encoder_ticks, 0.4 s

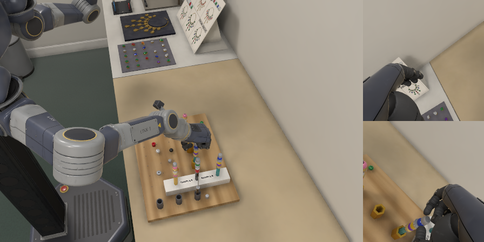R joints 47 99 -120 91 68 -28 49, 572 -212 148, 2 3 -100, 97 24 3, 11, tips 18 28 107, 17 65 108, 6 43 74, -10 41 65, -22 40 59. L joints 47 77 -28 93 51 -115 13, 505 338 417, 0 0 -100, -100 0 0, 96, tips 15 12 123, 21 -106 124, 4 -106 125, -13 -107 122, -28 -104 102. Torso joints 626. Base. Camera 390 -814 974, 15 65 -74, 97 -23 -1
2583,3173,688,3080,2824,1729,2606,11,18,28,107,17,65,108,6,43,74,-10,41,65,-22,40,59,2585,2919,1734,3107,2634,734,2194,96,15,12,123,21,-106,124,4,-106,125,-13,-107,122,-28,-104,102,626,0,0,2048

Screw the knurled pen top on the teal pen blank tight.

2629,3071,790,2986,3167,1691,1974,11,18,29,107,17,65,107,6,44,74,-10,41,66,-21,39,60,2588,2906,1730,3116,2630,739,2193,96,15,12,123,21,-106,124,4,-106,125,-13,-107,122,-28,-104,102,633,0,0,2048
